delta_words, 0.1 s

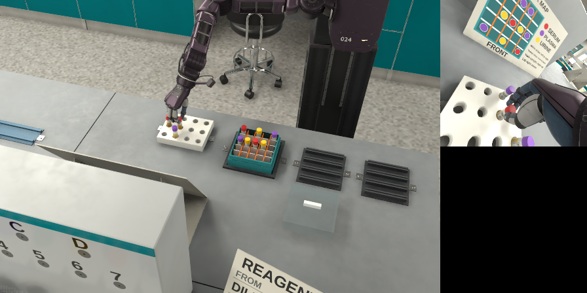R -142 1089 1191, 0 100 0, -66 0 -75, 10, tips 13 28 104, 20 51 105, 5 52 105, -8 34 53, -18 33 48. Base. Camera 1158, 0 72 70, 100 1 0

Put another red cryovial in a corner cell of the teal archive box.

R up 15 close 10t501513496i499493498m500494498r500500498l501500498 B500500500
